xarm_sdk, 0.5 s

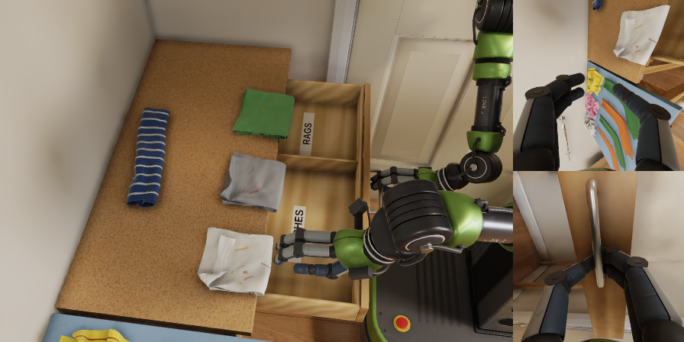R 295 -56 684, 100 5 -8, 8 1 100, 0, tips 0 -4 142, 12 0 144, -12 0 143. L 473 297 961, 85 -1 -53, -53 1 -85, 40, tips 0 29 145, 12 -28 147, -12 -28 146. Base. Camera 464 633 1697, 10 -56 -82, -99 -14 -3
right.set_servo_cartesian([294.9, -56.1, 683.9, 94.8, 0.1, 92.8])
right.set_gripper_position(0)
right.move_thumb(0.0, -4.1, 142.5)
right.move_index(11.5, 0.4, 143.7)
right.move_middle(-11.5, -0.1, 143.4)
left.set_servo_cartesian([473.1, 297.1, 961.2, -122.0, 0.2, -90.7])
left.set_gripper_position(269)
left.move_thumb(0.0, 29.2, 145.3)
left.move_index(11.5, -27.7, 146.7)
left.move_middle(-11.5, -27.9, 146.4)
base.move(0.0, 0.0, 0.0)

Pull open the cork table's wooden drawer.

right.set_servo_cartesian([289.7, -55.7, 684.6, 94.8, 0.1, 92.9])
right.move_thumb(0.0, 18.2, 128.6)
right.move_index(11.5, -14.6, 135.0)
right.move_middle(-11.5, -14.5, 135.2)
left.set_servo_cartesian([472.7, 297.3, 961.4, -121.9, 0.2, -90.7])
left.set_gripper_position(271)
left.move_thumb(0.0, 30.1, 145.2)
left.move_index(11.5, -28.0, 146.4)
left.move_middle(-11.5, -28.7, 146.4)
